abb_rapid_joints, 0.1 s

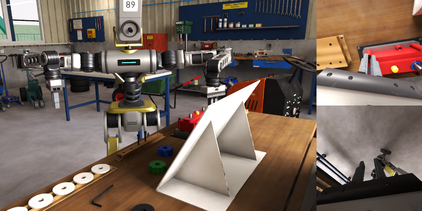R joints 110 82 -101 126 -83 95 -73, 330 -330 132, 1 0 -100, -89 -45 -1, 28. L joints 118 81 -121 114 -88 85 -120, 367 377 81, 0 0 -100, 46 -89 0, 9. Torso joints 380. Base. Camera 1502 28 412, -96 8 -25, 9 100 -2
T_ROB_R: MoveAbsJ [110.1,82.1,-101.3,125.8,-82.8,95.0,-73.3], vmax, fine, tool0;
T_ROB_R: g_MoveTo 27.8;
T_ROB_L: MoveAbsJ [117.7,80.5,-121.2,114.1,-87.6,84.7,-120.5], vmax, fine, tool0;
T_ROB_L: g_MoveTo 9.3;
Set_torso [379.9];
Set_base [0.0,0.0,0.0];

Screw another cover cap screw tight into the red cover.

T_ROB_R: MoveAbsJ [110.2,82.1,-101.3,125.8,-82.7,95.1,-73.3], vmax, fine, tool0;
T_ROB_L: MoveAbsJ [116.1,80.7,-119.4,114.1,-87.8,85.0,-149.0], vmax, fine, tool0;
T_ROB_L: g_MoveTo 0.0;
Set_base [0.2,0.0,0.0];
